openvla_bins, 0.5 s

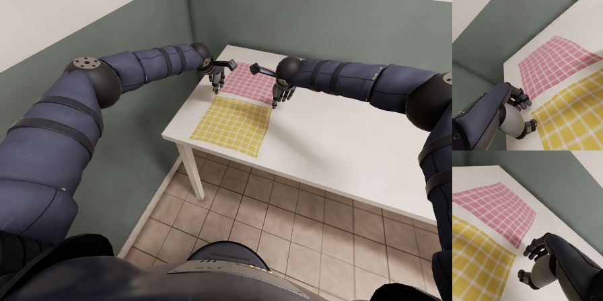R 197 -193 716, 0 57 82, 36 -77 53, 30, tips 15 24 124, 21 69 125, 4 70 125, -12 70 121, -28 72 109. L -33 -266 767, 1 55 84, -31 80 -52, 30, tips 15 -25 124, 21 -70 125, 4 -69 125, -13 -70 122, -27 -72 109. Base. Head 8 56. Camera 556, 0 -56 -83

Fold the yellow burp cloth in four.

114 120 154 128 128 129 80 128 128 128 128 128 128 128 128 128 128 128 128 128 128 128 126 127 148 124 133 137 80 128 128 128 128 128 128 128 128 128 128 128 128 128 128 128 128 128 128 128 128
